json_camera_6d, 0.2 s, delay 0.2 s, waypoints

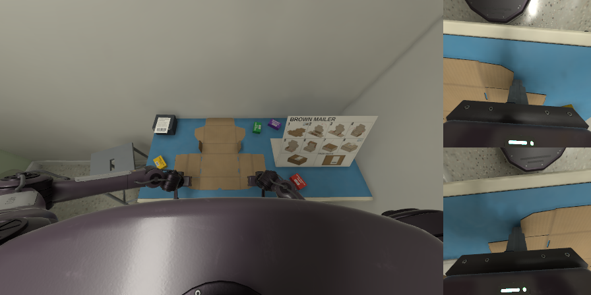R 177 182 792, -5 24 97, -100 -1 -5, 0. L -196 182 792, 4 23 97, -100 1 4, 0. Base. Camera 797, 0 -48 -88
{"right": {"position": [0.177, 0.182, 0.792], "rotation": [0.000, 0.972, -0.237, -0.999, -0.012, -0.047], "gripper": 0.000}, "left": {"position": [-0.196, 0.182, 0.792], "rotation": [0.001, 0.974, -0.228, -0.999, 0.010, 0.040], "gripper": 0.000}, "base": [0.000, 0.000, 0.000]}

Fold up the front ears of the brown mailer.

{"right": {"position": [0.168, 0.169, 0.769], "rotation": [0.001, 0.972, -0.236, -0.998, -0.012, -0.054], "gripper": 0.000}, "left": {"position": [-0.186, 0.169, 0.769], "rotation": [0.002, 0.973, -0.229, -0.999, 0.014, 0.050], "gripper": 0.000}, "base": [0.000, 0.000, 0.000]}
